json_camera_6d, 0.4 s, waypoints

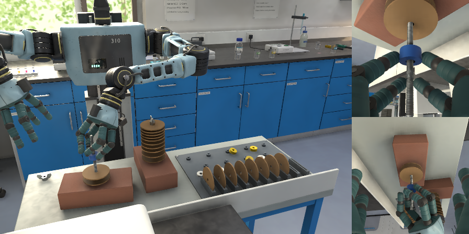R -363 29 722, 38 83 41, -14 -39 91, 112, tips 19 -66 131, 19 66 131, -19 66 131, -19 -66 131. L -234 95 764, -34 93 -16, 83 22 -52, 23, tips 18 19 131, 19 -19 131, -19 -11 129, -19 12 129. Base. Camera 534, 0 -92 -39
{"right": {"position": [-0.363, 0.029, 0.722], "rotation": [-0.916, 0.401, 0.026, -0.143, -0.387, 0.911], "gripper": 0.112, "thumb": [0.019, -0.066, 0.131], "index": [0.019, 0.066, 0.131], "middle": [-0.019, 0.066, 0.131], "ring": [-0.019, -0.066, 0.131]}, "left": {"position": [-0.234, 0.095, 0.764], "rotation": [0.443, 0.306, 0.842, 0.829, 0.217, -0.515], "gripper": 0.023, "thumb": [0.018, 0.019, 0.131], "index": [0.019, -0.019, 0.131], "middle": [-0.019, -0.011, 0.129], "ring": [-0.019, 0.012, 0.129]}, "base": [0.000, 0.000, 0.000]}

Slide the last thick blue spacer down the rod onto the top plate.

{"right": {"position": [-0.363, 0.029, 0.722], "rotation": [-0.916, 0.400, 0.025, -0.143, -0.386, 0.911], "gripper": 0.112, "thumb": [0.019, -0.066, 0.131], "index": [0.019, 0.066, 0.131], "middle": [-0.019, 0.066, 0.131], "ring": [-0.019, -0.066, 0.131]}, "left": {"position": [-0.233, 0.133, 0.780], "rotation": [0.434, 0.310, 0.846, 0.833, 0.218, -0.508], "gripper": 0.007, "thumb": [0.018, 0.015, 0.130], "index": [0.019, -0.012, 0.129], "middle": [-0.019, -0.011, 0.128], "ring": [-0.019, 0.012, 0.130]}, "base": [0.000, -0.001, 0.000]}
